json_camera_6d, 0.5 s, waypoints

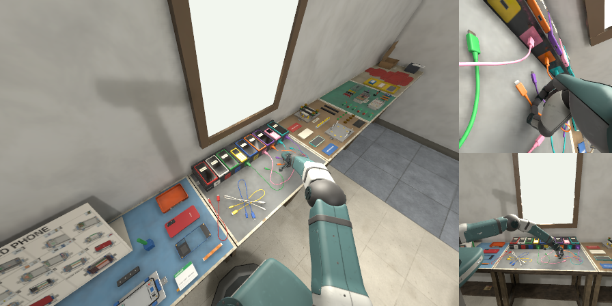R 377 72 1019, 30 57 77, -15 -77 62, 0, tips 18 38 107, 19 50 108, 7 45 63. Base. Head 52 50. Camera 825, 0 -64 -77
{"arm": {"position": [0.377, 0.072, 1.019], "rotation": [-0.941, 0.306, 0.146, -0.152, -0.766, 0.625], "gripper": 0.000, "thumb": [0.018, 0.038, 0.107], "index": [0.019, 0.050, 0.108], "middle": [0.007, 0.045, 0.063]}, "base": [0.000, 0.000, 0.000], "head": [0.908, 0.873]}

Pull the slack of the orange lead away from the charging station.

{"arm": {"position": [0.398, 0.078, 1.020], "rotation": [-0.978, 0.133, 0.159, -0.001, -0.770, 0.638], "gripper": 0.000, "thumb": [0.018, 0.034, 0.106], "index": [0.018, 0.058, 0.108], "middle": [0.007, 0.044, 0.067]}, "base": [0.000, 0.000, 0.001], "head": [0.908, 0.873]}
